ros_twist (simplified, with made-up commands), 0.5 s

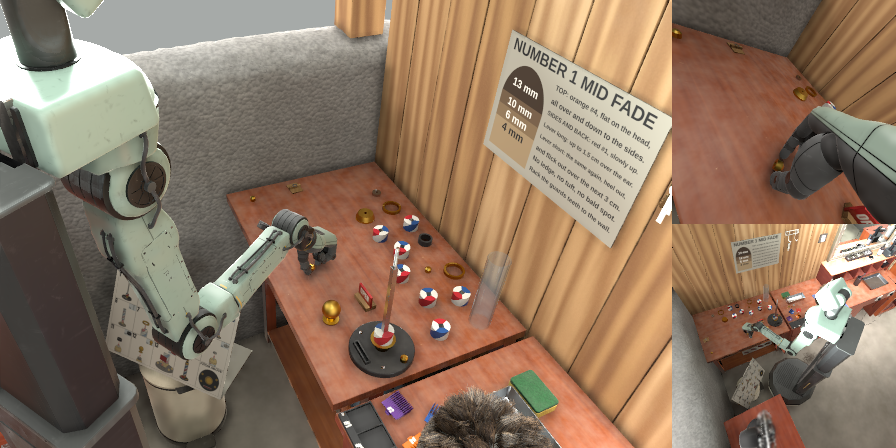R 607 -5 779, 1 1 -100, 100 -9 0, 13, tips 19 33 149, 20 79 150, 8 52 89, -13 48 79. Base. Camera -323 -575 1836, 68 37 -64, 51 -86 5

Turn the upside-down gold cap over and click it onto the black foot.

twist: {linear: {x: -0.001, y: -0.008, z: -0.002}, angular: {x: 1.00, y: -0.10, z: 0.01}}
gripper: {position: 0.013}
thumb: {thumb_x: 0.000, thumb_y: 0.000, thumb_z: 0.000}
index: {index_x: 0.000, index_y: 0.000, index_z: 0.000}
middle: {middle_x: 0.000, middle_y: 0.000, middle_z: 0.000}
ring: {ring_x: 0.000, ring_y: 0.000, ring_z: 0.000}
cmd_vel: {linear: {x: 0.000, y: 0.000}, angular: {z: 0.000}}
